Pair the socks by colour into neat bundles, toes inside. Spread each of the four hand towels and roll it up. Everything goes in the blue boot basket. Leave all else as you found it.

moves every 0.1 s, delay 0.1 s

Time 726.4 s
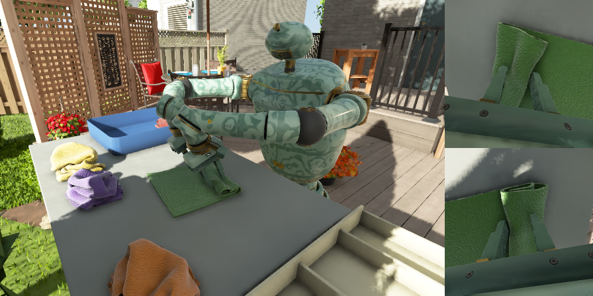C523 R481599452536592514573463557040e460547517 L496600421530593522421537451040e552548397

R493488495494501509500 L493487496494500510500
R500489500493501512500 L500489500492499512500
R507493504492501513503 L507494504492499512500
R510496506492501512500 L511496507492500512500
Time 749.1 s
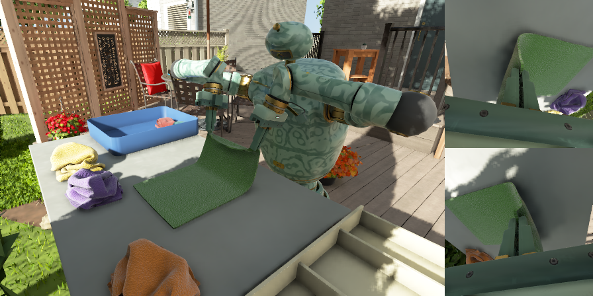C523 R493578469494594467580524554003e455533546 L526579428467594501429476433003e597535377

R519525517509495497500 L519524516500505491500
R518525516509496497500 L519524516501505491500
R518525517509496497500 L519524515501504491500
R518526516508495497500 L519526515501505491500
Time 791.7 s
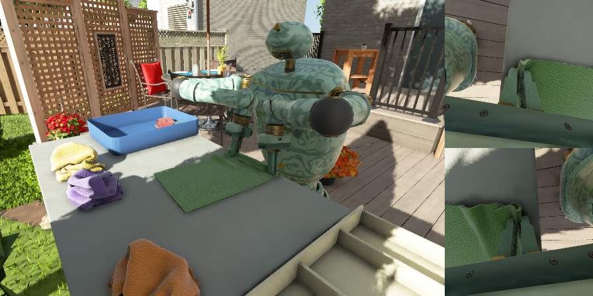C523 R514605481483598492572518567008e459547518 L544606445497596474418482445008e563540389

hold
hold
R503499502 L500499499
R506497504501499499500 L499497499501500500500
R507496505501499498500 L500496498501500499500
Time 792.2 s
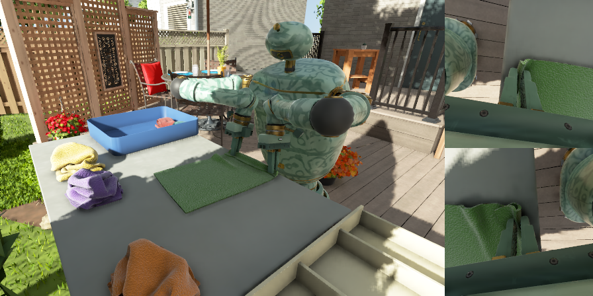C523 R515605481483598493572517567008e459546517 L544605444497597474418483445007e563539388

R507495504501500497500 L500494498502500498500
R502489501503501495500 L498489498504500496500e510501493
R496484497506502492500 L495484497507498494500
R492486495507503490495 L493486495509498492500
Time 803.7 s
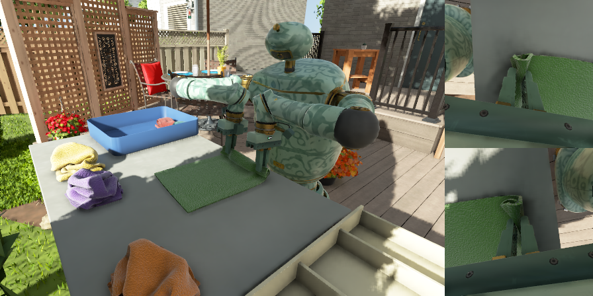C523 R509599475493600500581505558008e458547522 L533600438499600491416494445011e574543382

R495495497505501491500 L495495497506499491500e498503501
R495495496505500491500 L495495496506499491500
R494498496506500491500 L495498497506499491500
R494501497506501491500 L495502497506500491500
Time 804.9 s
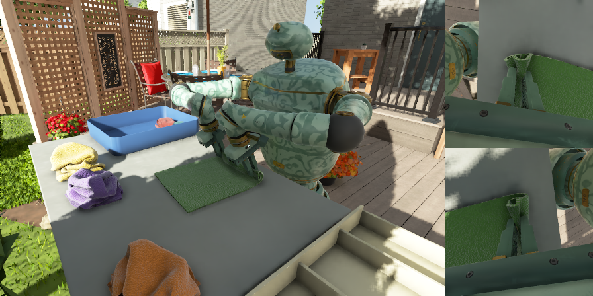C523 R502601470535590526574456551007e457554523 L526601433539590519426543448011e566548386

R496504498505501493500 L497504498505499493500
L499501500501500498500
R501500501500500500500
L501500500500500500496
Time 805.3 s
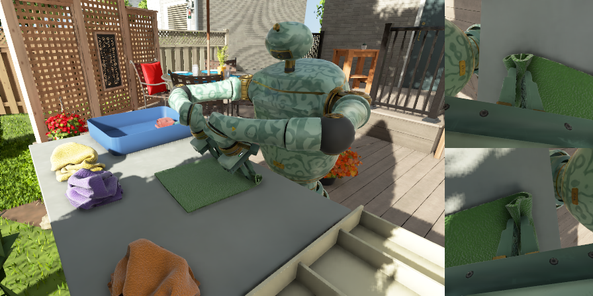C523 R500602469543585532570447548007e458555522 L524603433547585525431553450010e564549387

R500500500 L501500500500500500500
hold
hold
R499500500 L498500499
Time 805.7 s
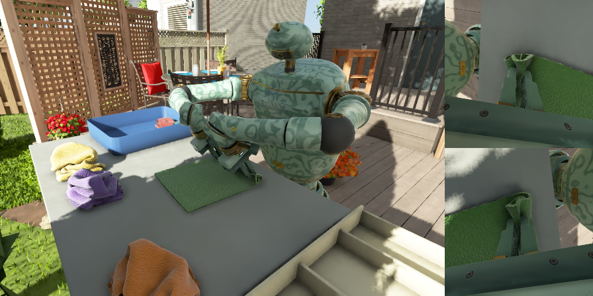C523 R500602469543585532570447548007e458555521 L525603433547585525431553450010e564549387

R498499499 L496500497500500501500
R498499498500499500500 L495500497501500501500
R498499498 L495500497
R498499499 L495500497501500501500
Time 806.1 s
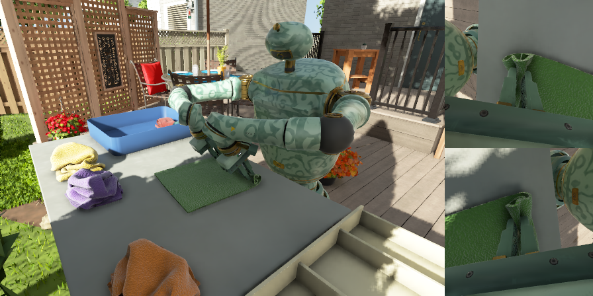C523 R500602468543585532569447548007e458554521 L523603432547585526431553451010e564549387

R498499499 L495499497
hold
hold
hold
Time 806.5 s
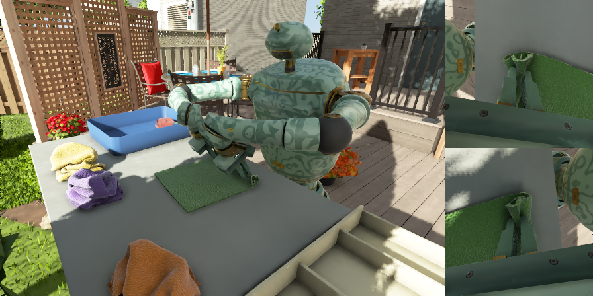C523 R499602468543585532569447548007e458554521 L521603430546585526430553451010e563549387

R499499500499500502505 L499499499499500501510
R497498499498500503511 L498498498499500502500
R497498498498500503500 L497498498499500503500
R497498498498500502508 L497498499498500503509
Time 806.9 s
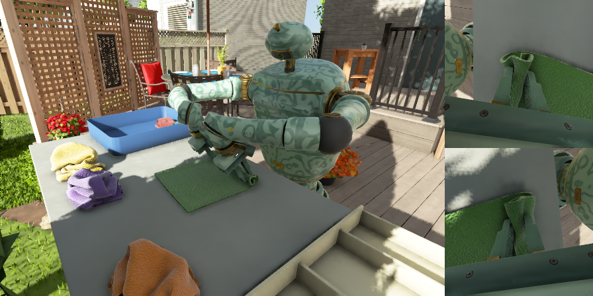C523 R498601467540586531571450549018e458553521 L520602430544586525429551451020e564549387

R497498498498500502500 L497497499498499503500
R497496498498500504510 L497496498498500504510
R495489496495499508500 L495490496495500508500
R493483495491499513504 L493484495492500513504
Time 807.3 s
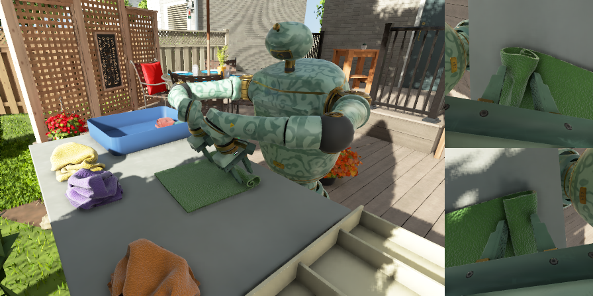C523 R496600466535589528573455551036e458550521 L518601429539589522426545449039e565548386

R498486499490500515500 L498486499490501515500
R505493503490500515505 L505493504490501515504e514499492
R507496504490499515500 L507496505490500515500e514501492
R507495504490499515505 L508496504490500515504
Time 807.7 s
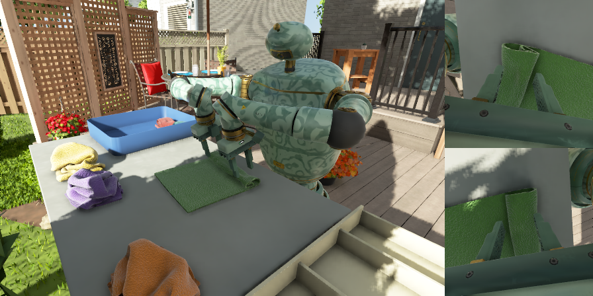C523 R496596466514598513580481557045e457545524 L518596429517598508419519445047e571546383

R507494505490499515500 L508495505490501515500
R508495505490499515505 L508495506490501515505
R508495505490499515500 L507495505490501514500
R507495505491500514500e504484496 L507495504491501513500
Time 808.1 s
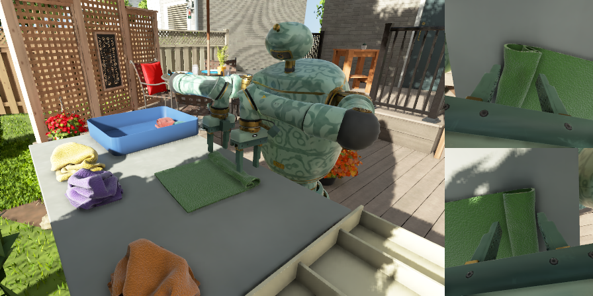C523 R499594468491600498581509558055e457541524 L521594431494600493417491445056e575543381

R505496503495500508500 L505497503494500508500
L502499502498500503500
R500500500500500500500
hold
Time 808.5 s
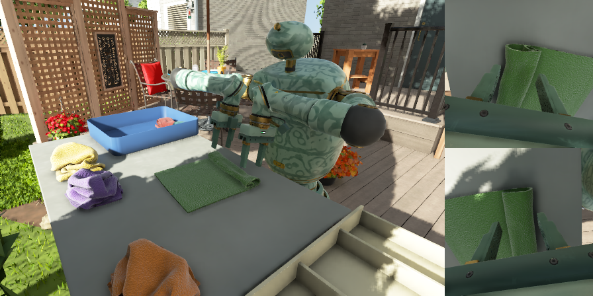C523 R501593469481598491579521558055e458538523 L523594432484598486418479446056e576543381

hold
hold
hold
R500512502499502500495 L498512499500502498504
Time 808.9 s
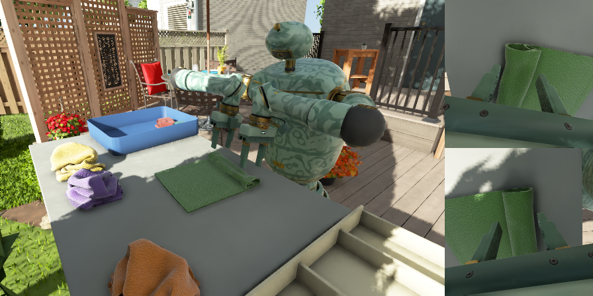C523 R501593469481598491579521558055e458538523 L523593432484598486418479446056e576543381

R500524503498503501500 L496523498500503497500
R500524502 L496523498
R501516501 L499516500
R501512501 L501513501
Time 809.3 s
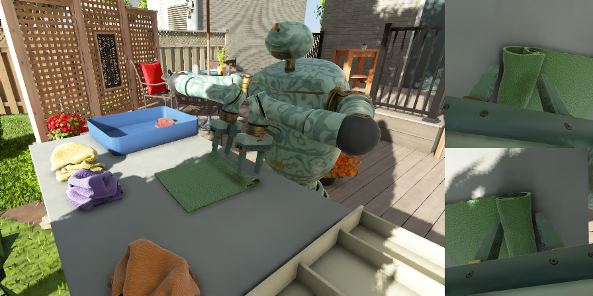C523 R500601470480597490580522555050e458544523 L521602431486598487416481449060e575549381

R500512500500501500494 L501512500500500500492e500514500
R499508499499501501500 L499507499500500501500
R499502499498500502494 L497502498499500502489
R498500499498499503500 L498500499498500503500
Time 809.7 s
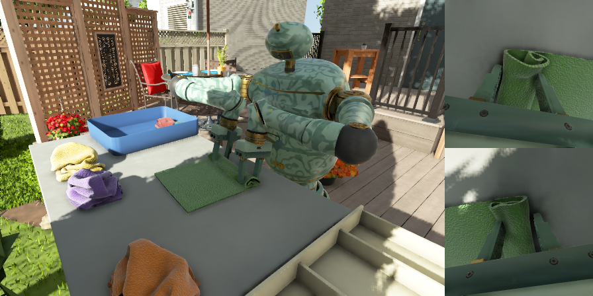C523 R500605469479597489581524554038e458546523 L521606431485598486416480449044e575553381

R497499499499500503492 L498500498498501503490
R497500498499500502500 L497500498499501502490
R498500498498500502495 L497500498499500502495
R498499499499500502500 L497499499499500502500
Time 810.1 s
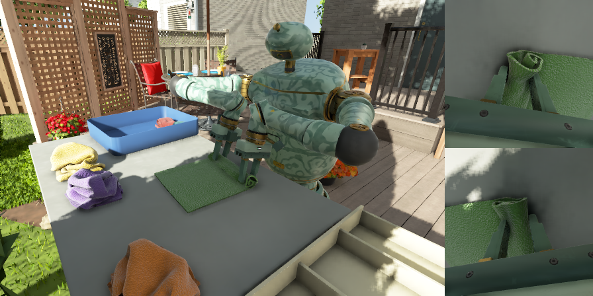C523 R499605469475596487579528554027e458545522 L520606430481597484417476450030e575554381

R498499500499500502494 L498499499499500502493
R498500499 L498499498
R498500499499500501493 L498499498499500501492
R498499499499500502500 L497499498499500501500
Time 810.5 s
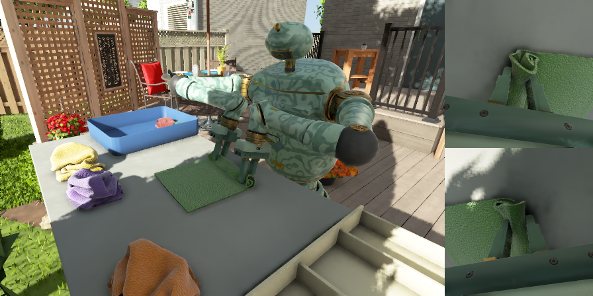C523 R498605468473595485579531553020e458544522 L519605429479596483418473450018e576554381

R498499500 L497499499499500502500
R499500500
L500500500
hold
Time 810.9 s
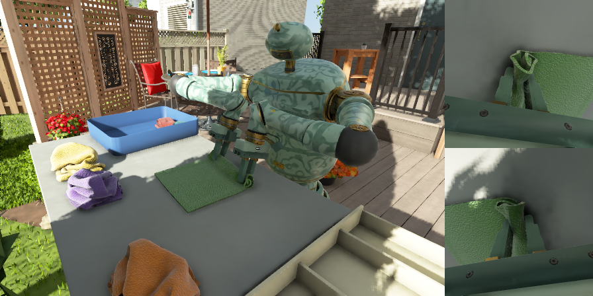C523 R498604468471595485578532553020e458544522 L518605429477596482418471451018e575554381

R500500500500500500490 L500500500500500500493
R499500500
hold
hold
R500500500500500500492 L500500500499500500493
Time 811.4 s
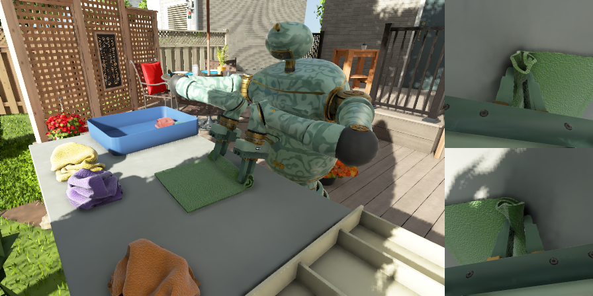C523 R498604468471595484578533553017e458544522 L518605429477596482418471451015e575554381

hold
L499500499
R500500500
L500500500500500500494
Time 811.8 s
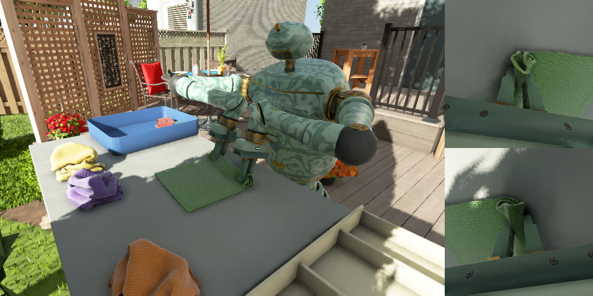C523 R497604468471594484578533553016e458544522 L517605429477596481418471451013e575554381

hold
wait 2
Le500514501
Le500527502
Le500531504
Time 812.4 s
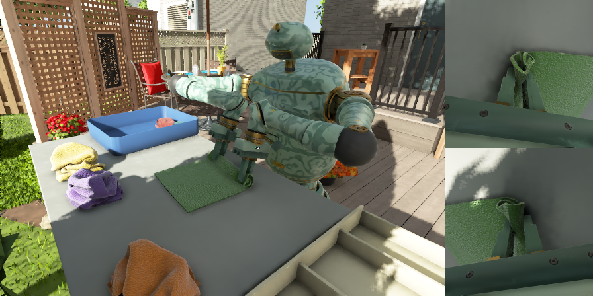C523 R497604468471594484578533553016e458544522 L517605429477596482418471451013e575559381

Le500530506
R501500501 L501500500e500527506
R508498505502501498500 L508499504501500499500e501513503
R516496510503501496500 L516497510502499498500e501499499
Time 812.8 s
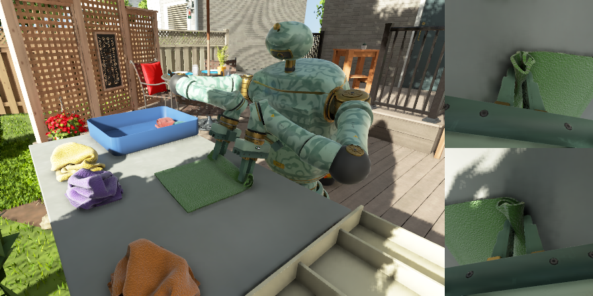C523 R498604468472595485578532553016e458544522 L518605429478596482418472451013e576569383

R520495512503501495500 L519495512503499498500e502492497
R519495512503501494500 L518495512503500497500
R511494507504501493500 L511494507504500495500
R503493502505501492500 L503492502505500492500
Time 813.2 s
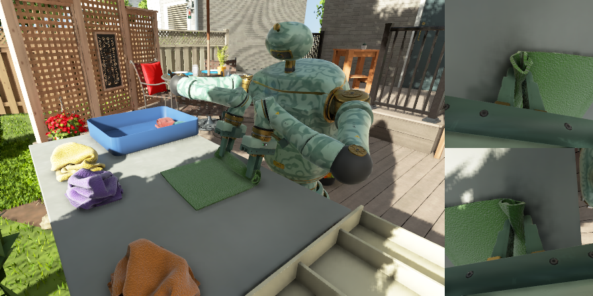C523 R506602473479597489581524553016e458545521 L525603434481597486417477449012e576565382

R499492499506500491500 L499492500506499491500
R498493499506500491496 L498493499506499491500
R497494499506500491500 L498493498506500491500
R495495498506500490496 L497494498506500491500
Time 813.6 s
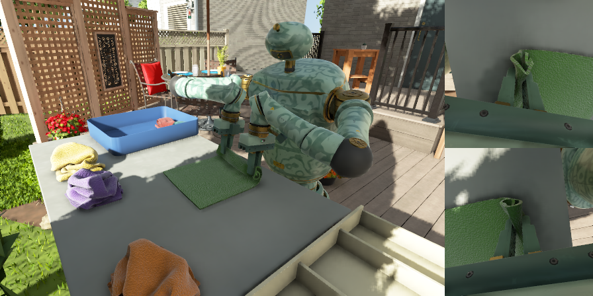C523 R505599472492600498584508554011e457546524 L525600433494600495415492447012e574561382

R495495498506501490500 L496494498506500490500
R495495498506501491500 L496495498506500490500
R495498497506500491500 L497498497506499490504
R495501497506500490500 L497501497506499490500e494502503
